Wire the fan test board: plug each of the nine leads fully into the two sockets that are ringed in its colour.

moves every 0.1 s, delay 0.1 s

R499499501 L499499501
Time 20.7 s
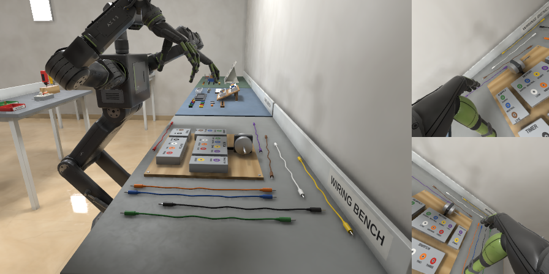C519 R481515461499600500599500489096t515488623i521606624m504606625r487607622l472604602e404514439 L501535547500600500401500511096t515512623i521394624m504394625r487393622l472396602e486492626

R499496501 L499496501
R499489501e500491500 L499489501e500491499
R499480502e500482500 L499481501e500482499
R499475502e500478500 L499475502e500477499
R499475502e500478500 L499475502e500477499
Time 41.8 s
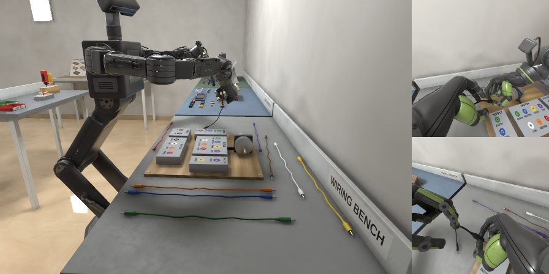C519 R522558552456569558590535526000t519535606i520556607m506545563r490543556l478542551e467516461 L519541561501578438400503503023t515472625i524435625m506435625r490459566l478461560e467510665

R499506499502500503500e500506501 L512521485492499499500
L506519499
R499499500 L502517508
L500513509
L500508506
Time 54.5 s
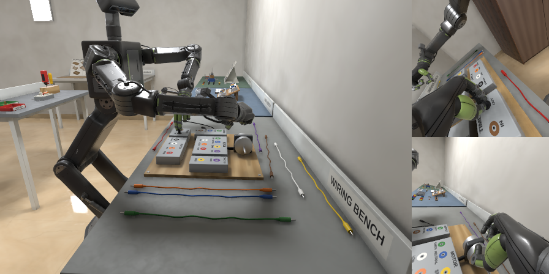C519 R530567480494577564571458557015t518526606i518568608m506544574r490540566l478539559e444535443 L472587532500599485506515599001t513459624i525444626m507444625r490457556l478458551e485506629

R499494501 Lt503485494i497509496m499507497r500500501l500501501
R499489501 L498506503t502496498i498502498m499501499r500501502l501502503
R499482501 L498505503t502508500i499494499m500493500r500502505l501502506
R499478501 L499504502t502512501i500492500m500491501r500502508l501502507
R499480501 L499502501t502514501i500492500m501491501r500502508
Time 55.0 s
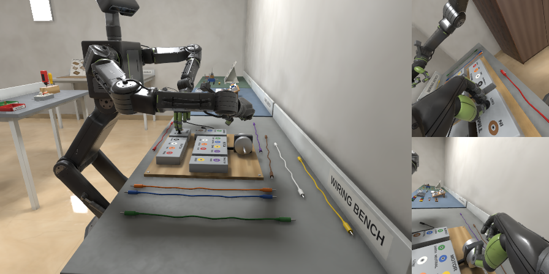C519 R530563480494577564571458557015t518526606i518568608m506544574r490540566l478539559e444534442 L472587533500599485506515599004t514460623i524441625m506442624r490458558l478460554e485506629

R499485501 L499498500t500508501i499494500r500501507
R498491501 L499497500t500502500i499498500m500499500r500500505l500500501
L499496500i500501500
L499495500
L499493501
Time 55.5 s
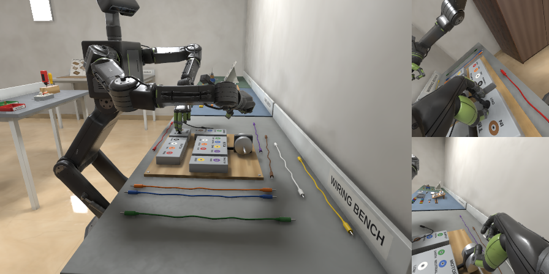C519 R530556480494577564571458557015t518526606i518568608m506544574r490540566l478539559e443531441 L472587533500599486506514599023t515472624i524434625m506434625r490460568l478461559e485506629

L499487501r500500499
R499499502 L499480501r500500498
L498472501e495464493
L498467501e492456492
L499466501r500500499e490460495
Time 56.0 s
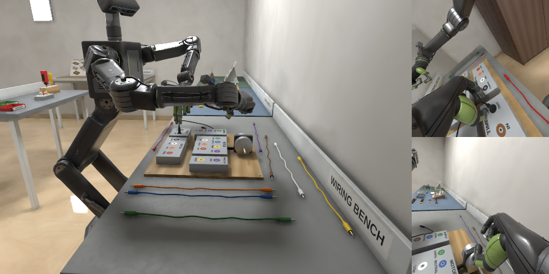C519 R530557480494577564571458557015t518526606i518568608m506544574r490540566l478539559e444532441 L473577533500599486506514599022t515472624i524435625m506434625r490460567l478461559e484496628

L498468501e491473502
L498474501499500499500e494487507
L498483502e498498508
L499491502499500500500e500502505
L499497501e500502501
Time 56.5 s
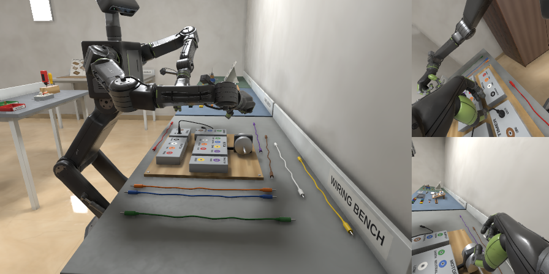C519 R530557480494577564571458557015t518526606i518568608m506544574r490540566l478539559e444532441 L472563533500599485506515599022t515472624i524435625m506434625r490460566l478461559e480484630

Le500501498
hold
hold
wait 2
L499500501
hold
